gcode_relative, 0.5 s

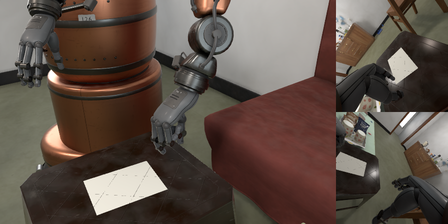R 425 66 632, 0 0 -100, 100 0 0, 81, tips 13 -10 103, 18 89 104, 3 90 105, -11 90 102. L 468 330 513, -6 7 -100, -77 63 9, 19, tips 12 -17 105, 13 -61 105, 5 -36 62, -9 -34 56. Camera 962 437 847, -87 -20 -46, -20 98 -3

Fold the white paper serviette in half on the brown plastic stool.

T2 G91 G1 X22.5 Y-36.2 Z-24.1 A0.8 B1.4 C-8.5 S19.2
